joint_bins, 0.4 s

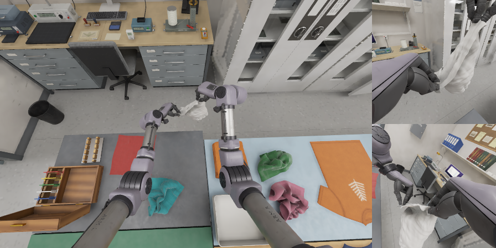R joints 32 -8 81 31 -74 -42, 652 -85 1140, 17 24 -96, 66 69 29, 0, tips 15 38 125, 21 51 126, 5 51 125, -12 43 56, -28 40 51. L joints 30 -8 53 45 -42 -22, 651 33 995, 9 -62 -78, -96 15 -22, 0, tips 14 -38 125, 21 -51 126, 5 -51 125, -12 -43 56, -28 -40 51. Torso joints 687. Base. Camera 220 -2 1777, 41 -1 -91, -3 -100 0

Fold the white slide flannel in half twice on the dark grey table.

128 128 127 128 129 127 0 128 128 128 128 128 128 128 128 128 128 128 128 128 128 128 127 128 129 127 128 130 0 128 128 128 128 128 128 128 128 128 128 128 128 128 128 128 128 128 128 128
